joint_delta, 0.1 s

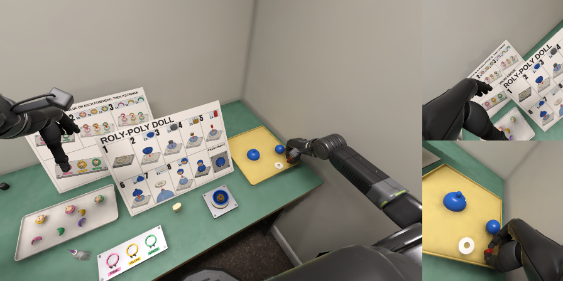R joints -4 54 -3 89 48 -46 9, 424 -496 28, 1 0 -100, 99 -10 1, 2, tips 15 34 124, 16 57 126, 7 44 69, -9 40 61, -21 39 55. L joints 87 54 -72 124 -117 90 -114, 439 195 342, 0 0 -100, -100 0 0, 96, tips 15 12 123, 21 -106 124, 4 -106 125, -13 -107 122, -28 -104 102. Torso joints 383. Base. Camera 66 -26 674, 64 -21 -74, -32 -95 0

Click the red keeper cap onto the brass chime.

R501501500502500497502498t501507498i501493498m500500498r500500498l500501499 B500500500
